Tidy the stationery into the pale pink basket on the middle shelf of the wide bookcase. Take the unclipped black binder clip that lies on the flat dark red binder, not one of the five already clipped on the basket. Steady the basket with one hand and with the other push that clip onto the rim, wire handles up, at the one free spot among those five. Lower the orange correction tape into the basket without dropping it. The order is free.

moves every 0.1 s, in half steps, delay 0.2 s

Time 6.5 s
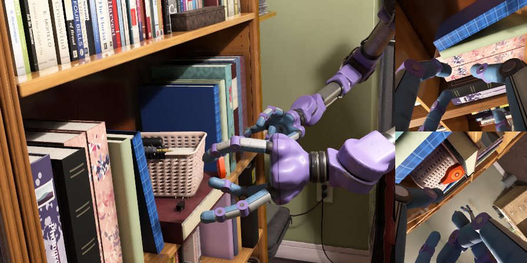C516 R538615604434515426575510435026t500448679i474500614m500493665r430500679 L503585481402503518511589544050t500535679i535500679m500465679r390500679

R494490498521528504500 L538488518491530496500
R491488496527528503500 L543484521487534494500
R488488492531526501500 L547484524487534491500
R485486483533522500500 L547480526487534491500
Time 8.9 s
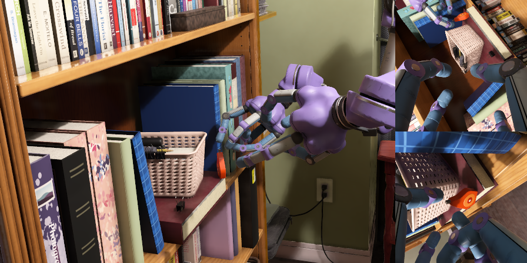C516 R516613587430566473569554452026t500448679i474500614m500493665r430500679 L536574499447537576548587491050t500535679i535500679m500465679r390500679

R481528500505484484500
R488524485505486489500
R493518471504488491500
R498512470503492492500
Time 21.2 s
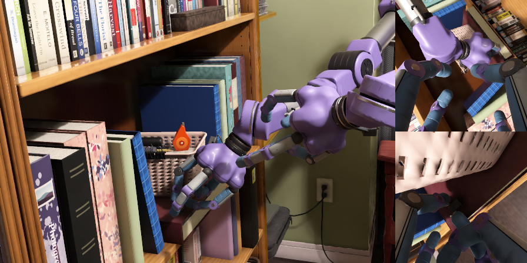C516 R485627531435576497567556451011t500462682i474500614m500493663r430500679 L536573499447537576548587491050t500535679i535500679m500465679r390500679

R520454494502494497500
R531436497502492494500
R537424505500490493500
R541422518500490493500
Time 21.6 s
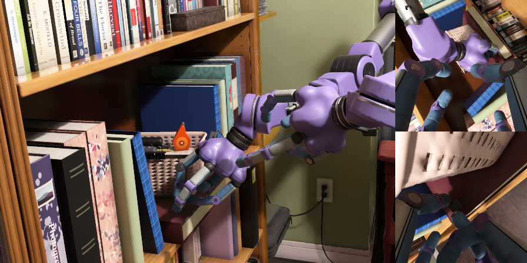C516 R489620530437577495570554454011t500463681i474500614m500494663r430500679 L536573499447537576548587491050t500535679i535500679m500465679r390500679

R543420533500490493500
R543420547498490492500
R535428564498488492500
R522440579498488489500
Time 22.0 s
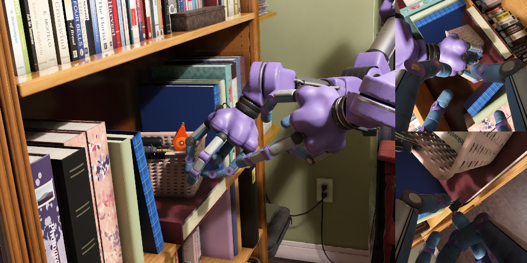C516 R498604534441580489576550459011t500463681i474500614m500494663r430500679 L536573499447537576548587491050t500535679i535500679m500465679r390500679

R508456594498490489500
R496468605498490489500
R491478604498490489500
R488488598496492488500
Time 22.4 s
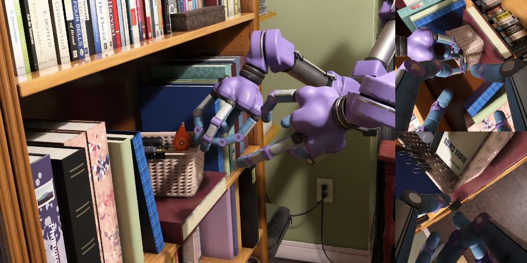C516 R503592551447583482582544464011t500463681i474500614m500494663r430500679 L536573499447537576548587491050t500535679i535500679m500465679r390500679

R487496578498494489500
R491504554500496493500
R496504528501498496500
R497502512
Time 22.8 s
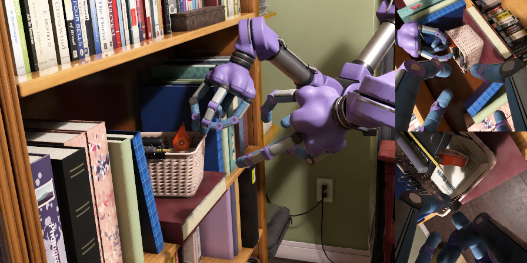C516 R501590569454586477587538468011t500463681i474500614m500494663r430500679 L536573499447537576548587491050t500535679i535500679m500465679r390500679

hold
R500500500
hold
R501502498
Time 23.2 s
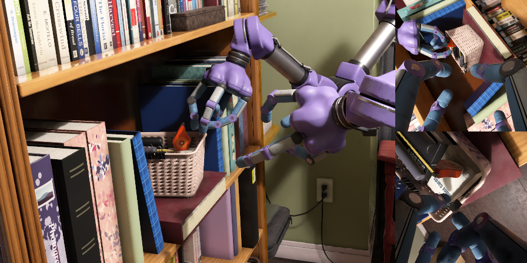C516 R501590572456587477588537469011t500463681i474500614m500494663r430500679 L536573499447537576548587491050t500535679i535500679m500465679r390500679

R501508498501500503500
R501510498501502503500
R501512498502502504500
R501512498
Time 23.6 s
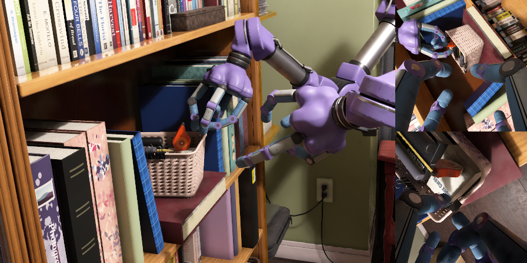C516 R501592571454586478587538469011t500463681i474500614m500494663r430500679 L536573499447537576548587491050t500535679i535500679m500465679r390500679

R500512500
R500510500
R500512500
R500512500
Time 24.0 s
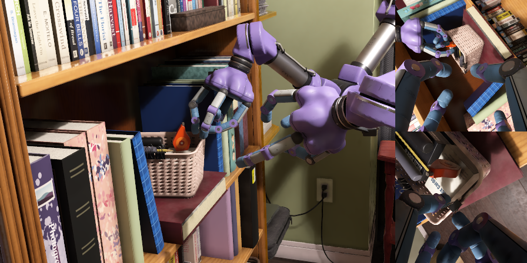C516 R501594571453586479587539469011t500463681i474500614m500494663r430500679 L536573499447537576548587491050t500535679i535500679m500465679r390500679

R499512502
R500512500
R500510500
R500506500
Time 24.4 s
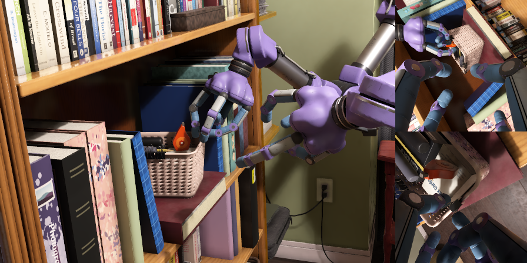C516 R501597571453586479587539469011t500463681i474500614m500494663r430500679 L536573499447537576548587491050t500535679i535500679m500465679r390500679

hold
hold
hold
Rt500497499i501500505m500505504r504500500
Rm500504503r502500501
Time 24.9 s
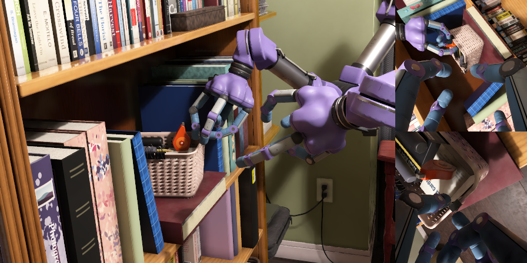C516 R501597571453586479587539469011t500463681i474500614m500494663r430500679 L536573499447537576548587491050t500535679i535500679m500465679r390500679

Rt500497499m500504503r502500501
Rt500496499i502500505m500504502r502500501
Rt500496499i502500505m500504503r502500501
Rt500496499i502500505m500505503r502500501
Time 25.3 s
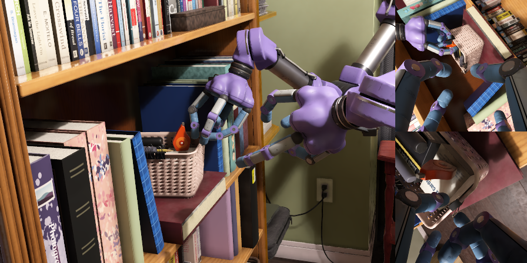C516 R501597571453586479587539469019t500459680i475500619m500498667r433500680 L536573499447537576548587491050t500535679i535500679m500465679r390500679

Rt500496500i502500505m500505504r502500501
Rt500496499i502500505m500505503r502500501
Rt500496499i502500505m500505503r502500501
Rt500496500i502500505m500504502r502500501
